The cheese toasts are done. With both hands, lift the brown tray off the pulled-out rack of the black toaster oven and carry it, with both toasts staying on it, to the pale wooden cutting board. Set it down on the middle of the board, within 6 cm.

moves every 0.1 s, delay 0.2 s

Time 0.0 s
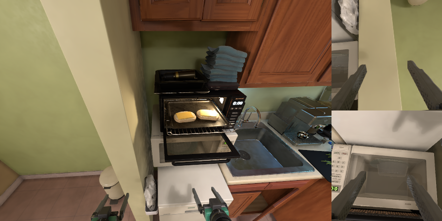C534 R544658320495554584400500494080e551637209 L444659314495554584400500494080e451637202 E496534

hold
E491501
E468503
E435506
E400509
E372512
E354514
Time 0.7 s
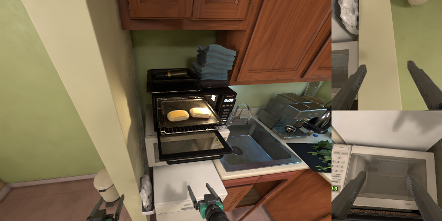C535 R531658326483554582402500479080e554637216 L433658305483554582402500479080e456637196 E488535

E351515
E361514
E385511
E420507
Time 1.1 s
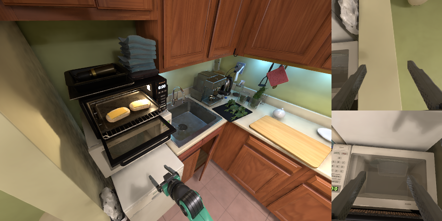C538 R474657328441554560429500429080e553635249 L403657257440554560429500429080e482635178 E455538

hold
hold
hold
hold
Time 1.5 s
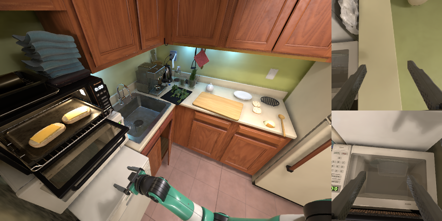C540 R444657314424554537457500410080e544635266 L400657224424554537457500410080e501635176 E436540

hold
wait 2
E507502
E528506
E559511
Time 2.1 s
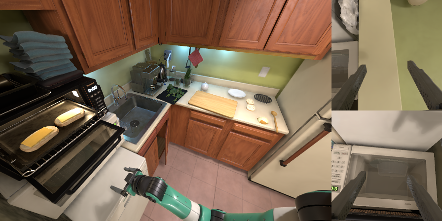C540 R443657314424554536458500409080e544635266 L400657223424554536458500409080e501635176 E435540

E594517
E624523
E644527
E652528
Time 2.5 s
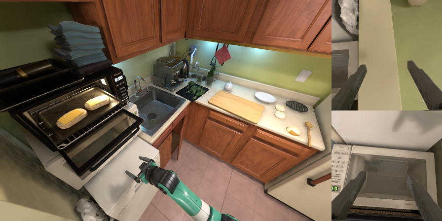C544 R470655327438554557432500427080e552634252 L402656254438554557432500426080e484634178 E453543

E647527
E629524
E600518
E563512
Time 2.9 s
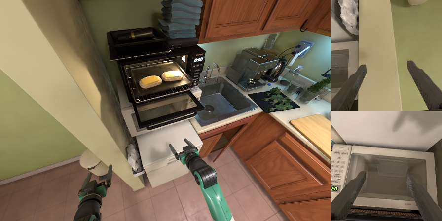C550 R529654329482554582402500478080e554632220 L432654307482554582402500478080e456632198 E487550

hold
hold
hold
hold
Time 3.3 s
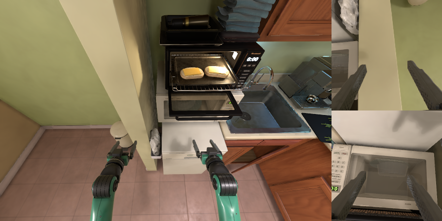C552 R549653321500554584400500500080e550631209 L449653320500554584400500500080e450631208 E500552

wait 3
B500493500
B499481500
B498465501
B497452501
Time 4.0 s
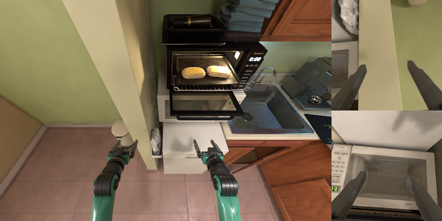C552 R549653320500554584400500500080e550631209 L449653320500554584400500500080e450631209 E500552

B497442502
B497436502
B497435502
B497440501
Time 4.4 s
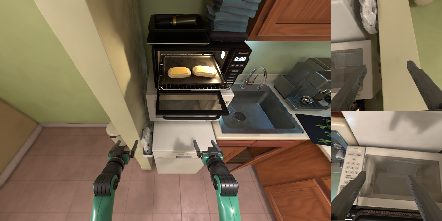C552 R549653320500554584400500500080e549631209 L450653320500554584400500500080e450631209 E500552

B498448501
B498460501
B499474501
hold
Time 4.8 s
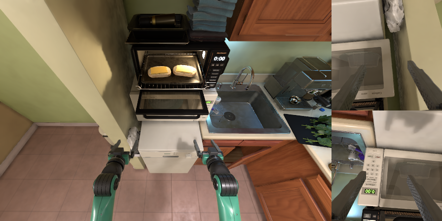C552 R550653320500554584400500500080e549631209 L450653320500554584400500500080e450631209 E500552

hold
hold
hold
hold
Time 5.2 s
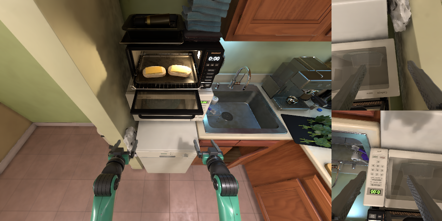C552 R549653320500554584400500500080e550631209 L450653320500554584400500500080e450631209 E500552

hold
R500497500 L500497500
R500491500e500491500 L500491500e500491500
R500481500e500482500 L500481500e500482500
R500472500e500474501 L500472500e500474501
R500469500e500472501 L500469500e500472501
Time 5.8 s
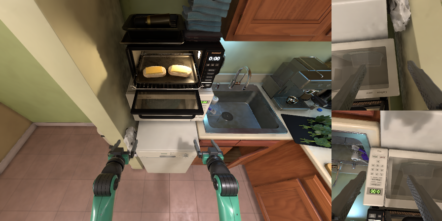C552 R549652320500554584400500500080e549630209 L450652320500554584400500500080e450630209 E500552

R500469500e500472501 L500469500e500472501
R500471500e500472501 L500471500e500472501
R500475500e500473500 L500475500e500473500
R500483500e500476499 L500483500e500477499
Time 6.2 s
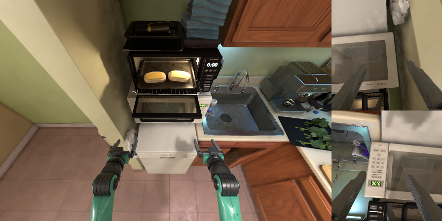C552 R549651320500554584400500500080e549630209 L450651320500554584400500500080e450630209 E500552

hold
hold
hold
R500499500
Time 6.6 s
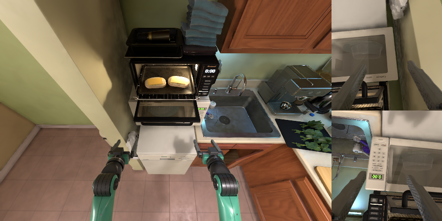C552 R549653320500554584400500500080e549631209 L450653320500554584400500500080e450631209 E500552

hold
hold
R498489504503500501494 L502488504503500499494
R496476509506500502484 L505476509506500498484
R493459514510500504500 L509458515511500496500
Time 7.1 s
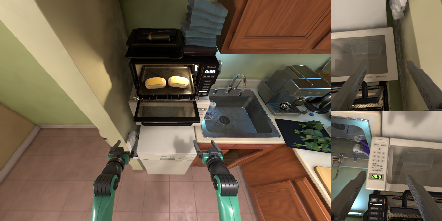C552 R549652320500554584400500500076e549631209 L450653321500553584400500500080e450631209 E500552

R491447518513500505490 L511447518513500495484
R489438520515501506500 L513438520515499494500
R488434521516501507490 L515435521515499493490
R487434521515502508500 L516435521514498492500
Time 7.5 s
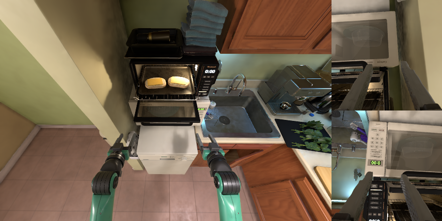C552 R547637326498542591400495500054e549630212 L453637326502542591400505500054e450630212 E500552

R486435522514502509490 L517435522513498492490
R485437524512502509500 L517437525512498491500
R485439528511502509489 L519439529511499491488
R484445535508501509500 L519445535508499491500
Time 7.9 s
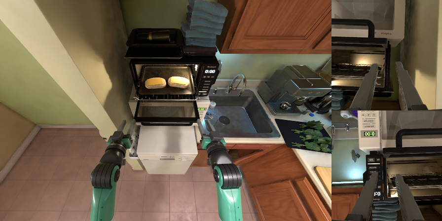C552 R542615333497526596401485501034e547626220 L459615333503527596401515499034e453626220 E500552

R484452542504500508500 L520452541504500492500
R485464550498499506500 L518464549498501493500
R486476556492498505500 L517476555492503495500
R489490557486496503500 L513489556486504498500
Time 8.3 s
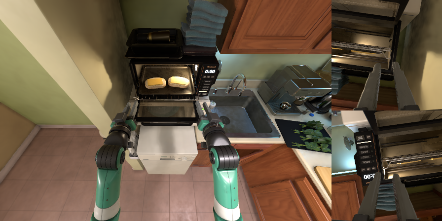C552 R537598346495520598403476500023e545617234 L465598347505520598403524500022e456616234 E500552

R493500554482495501500 L508499553482505499500
R498507543479494500500 L503506542479506500500
R501509531479494500500 L499509530479506500500
R503509517480494500500 L497509516480506500500
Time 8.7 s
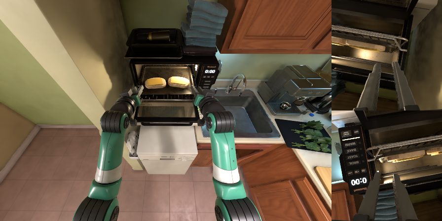C552 R534596365490537593404473500023e544595251 L469596365510537592404527500022e457595251 E500552

R504508507482495501500 L496508507483505500500
R503505500486496501500 L496505501486504499500
R503503497490498501500 L497503498490503499500
R501502497494498500500
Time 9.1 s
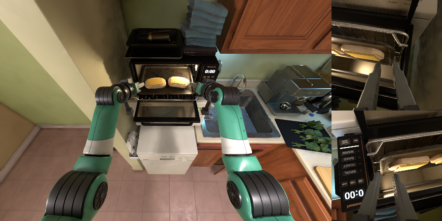C552 R535598369484555582404473500023e547574259 L468598369516555582404527500022e454574259 E500552

L499501498
L499501499499500500500
hold
hold
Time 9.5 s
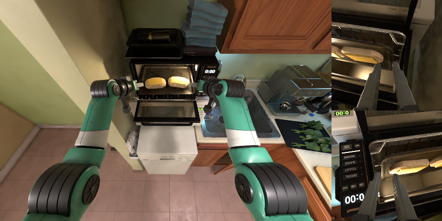C552 R535599369483559579404473500023e547569260 L467599369517559579404528501022e453569259 E500552

hold
R500501500 L501502500
R500503500500501500500 L501504500
R500507500 L500507500
R500510500 L500510500
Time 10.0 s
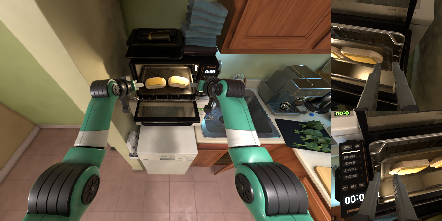C552 R535599369483559579404473500023e547569260 L467599368517559579404528500022e453569259 E500552

R500512500 L500511500
R499512500 L501512500
R499510500 L502510500
R498507500500500500485 L502508500500500500486
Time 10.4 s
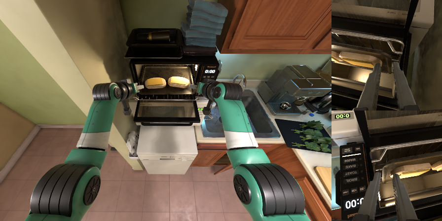C552 R535603369484559579404473501023e547571259 L467603368517559579404528500022e453571259 E500552

R499506500 L502505500
R499504500 L501504500
R500503500
L500502500
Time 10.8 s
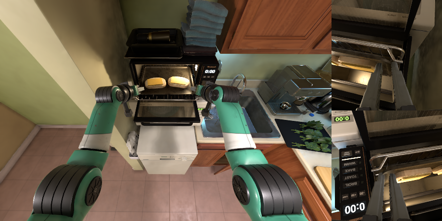C552 R535605369484559579404473501006e547571259 L468605368517559579404528500007e454572259 E500552

R500500500
R500500500500500500494 L500500500500500500494
hold
hold
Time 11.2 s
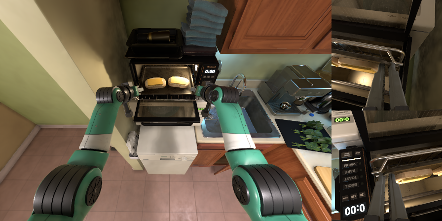C552 R534605369484559579404473501002e547571259 L468605368517559579404528500003e454572259 E500552

R500499500 L500498500
R500497500501500500500 L500497500
R500493500 L500493500
R500489500 L499489500501499501500
R500485501502501500500 L499485501
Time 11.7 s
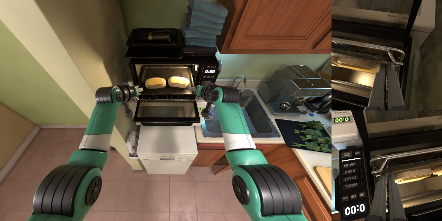C552 R535605368483559579404472501002e547572259 L468605368518559578404528500003e454571259 E500552

R500484501 L500484501
R500485501 L500486501
R500488501 L500488501
R500492501
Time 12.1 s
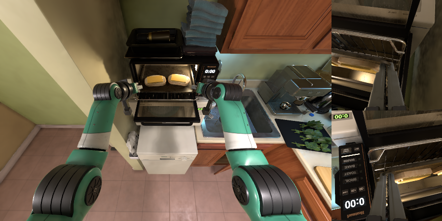C552 R534600368483559579404472501002e547572259 L468600368517559579404528500003e454571259 E500552

R500496501502501499500
hold
hold
hold
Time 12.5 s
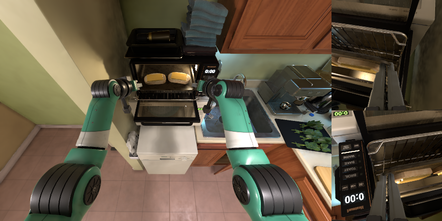C552 R534598368484558580404472501002e547572259 L468598368517559579404528500003e454570259 E500552

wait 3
R500499502
hold
hold
L500499501501500501500
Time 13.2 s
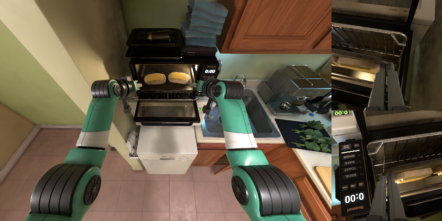C552 R534598369484558580404472501002e547571259 L468599368517559579404528500003e454570259 E500552

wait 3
B497500500
B486500500
B471500501
B456500501
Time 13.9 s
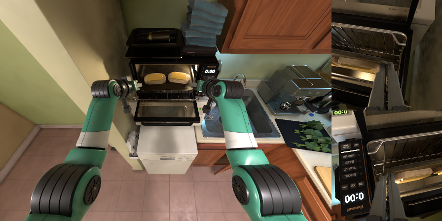C552 R534598369484558580404472501002e547571258 L468598368517559579404528500003e454570258 E500552

B445500502
B438500501
B436500502
B439500501
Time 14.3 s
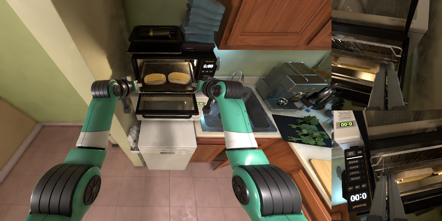C552 R534598369484558580404472501002e547571256 L468598368517559579404528500003e454570256 E500552

B446500502
B457500501
B472500501
B488500499
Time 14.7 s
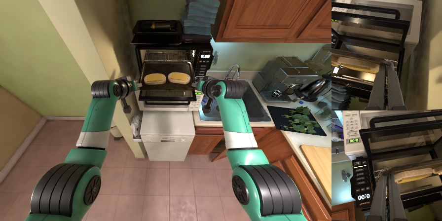C552 R534598369484558580404472501002e547571257 L468599368517559579404528501003e454570257 E500552

B498498495
B499495486
B495491474
B491487462
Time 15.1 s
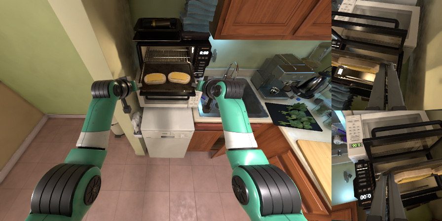C552 R534598369484558580404472501002e548571259 L468598368517559579404528501003e455570260 E500552

B489484452
B486481443
B484478435
B482476428
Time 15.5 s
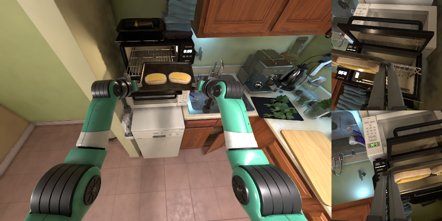C552 R534598369484558580404472501002e549571257 L468598368517559579404528500003e456570260 E500552

B481474423
B480473418
B480472415
B479471414
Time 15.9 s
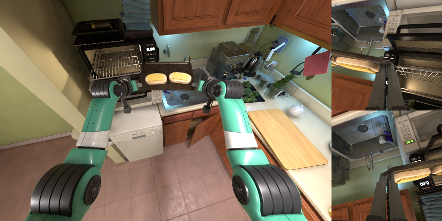C552 R534598369484558580404472501002e551571257 L468598368517559579404527500003e458570260 E500552

B479471415
B480472417
B481474420
B482475425
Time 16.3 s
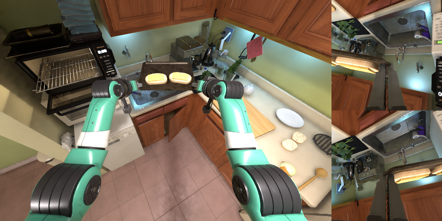C552 R535598369484558580404472501002e550572257 L468599368517559579404528500003e457570260 E500552

B483477431
B486480438
B488483447
B490485457
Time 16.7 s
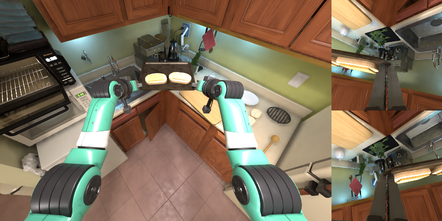C552 R534598369484558580404472501002e549572258 L468599368517559579404528500003e456570260 E500552

B492488467
B495492478
B498497489
hold
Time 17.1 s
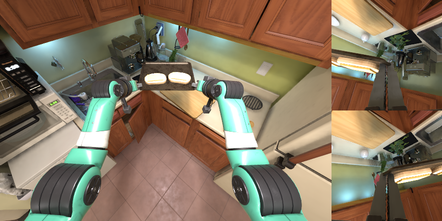C552 R534598369484558580404472501002e547572259 L468599368517559579404528500003e454570259 E500552

hold
hold
hold
R500509500500500500500 L500509500
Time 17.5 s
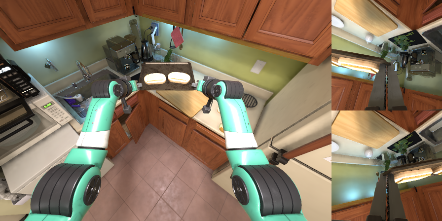C552 R534598369484558580404472501002e547571259 L468598368517559579404528500003e454570259 E500552

R500520499 L500520499
R499536497 L499535497
R499546495 L499545495
R499555492 L499555492
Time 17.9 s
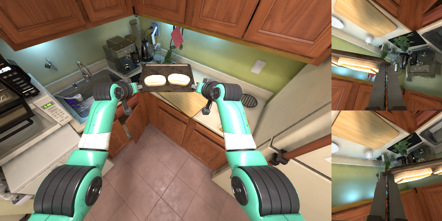C552 R534604368483558580404472501002e547575259 L468604368517559579404528500003e454574259 E500552

R499561489 L499561489
R499564485 L499564486
R499565482 L499564483501499501500
R499564479 L499563479
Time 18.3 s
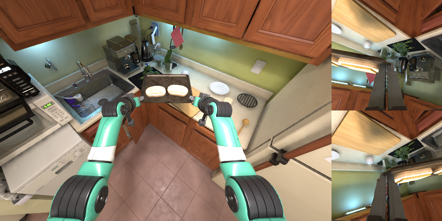C552 R534623365483558580404472501002e547587255 L467624365517559579404528500003e453587255 E500552

R499563476 L499563476
R499561473500500499500 L499561473
R499560471 L499560471
R499558468 L499558468
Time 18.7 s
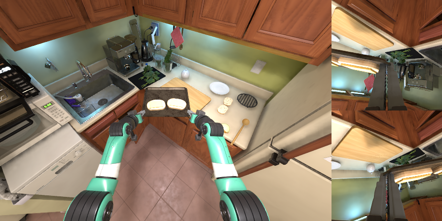C552 R534645357483558580404472501002e547601247 L467645357517559579404528500003e453601247 E500552

R499557465 L499557466
R499556462 L499556463
R499554460 L499554461
R499552458 L499552459
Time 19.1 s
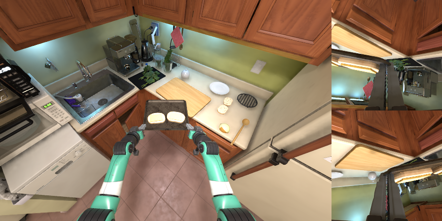C552 R533665346484558580404472501002e547613237 L467665345517559579404527500003e453614237 E500552

R499549457 L499549457
R499545458 L499545458
R499539461 L499539461
R499532466 L499532466
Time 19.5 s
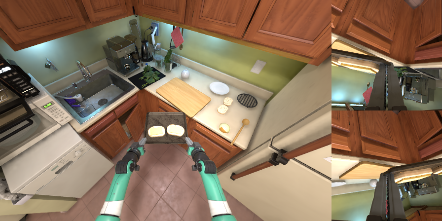C552 R533682332484558580404472500002e547623226 L466682331517559579404527500003e452623225 E500552

R499526471 L499525471
R500520477 L500519477
R500515483 L500514483
R500508490 L500509490
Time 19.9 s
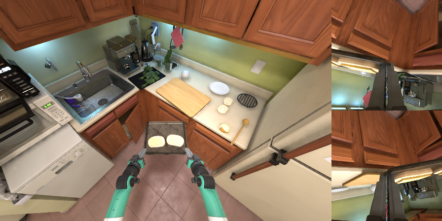C552 R533692321484558580404472500002e547628217 L466692320516559579404527500003e452628216 E500552

hold
hold
hold
hold
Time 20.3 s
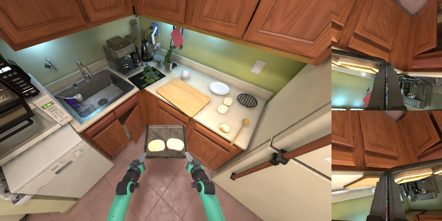C552 R533694318484558580404472501002e547629215 L466694317517559579404527500003e452629214 E500552

B504501499
B510503496
B519506493
B527508489
B534510487
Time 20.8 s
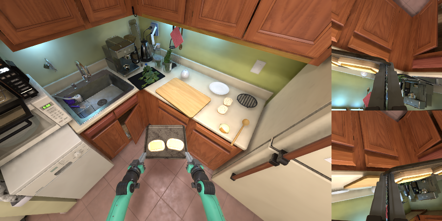C552 R533694318484558580404472501002e547629215 L466694317517559579404527500003e452629214 E500552

L500498503 B541511484
R500499502 B547513481
B554514479
B559516477
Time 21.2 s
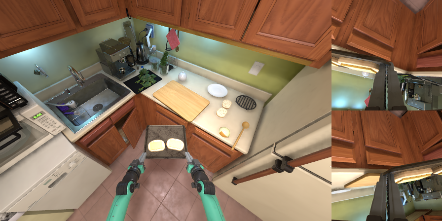C552 R533694318484558580404472501002e547629215 L466694317517559579404527500003e452629214 E500552

B564517475
B567518473
B570519472
B572519472
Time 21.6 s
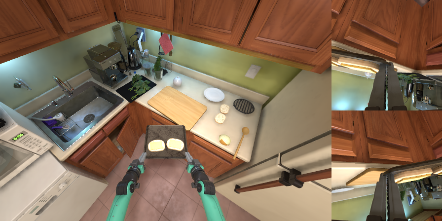C552 R533694318484558580404472501002e547629215 L466694317517559579404527500003e452629214 E500552

B574520471
B575519471
B575520471
B573519472
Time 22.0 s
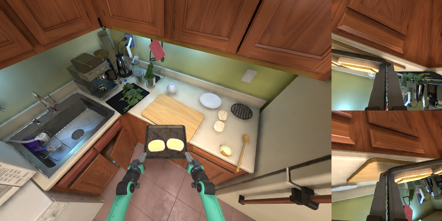C552 R533694318484558580404472501002e547629215 L466694317517559579404527500003e452629214 E500552

B570519472
B567518473
B564517475
B559516477
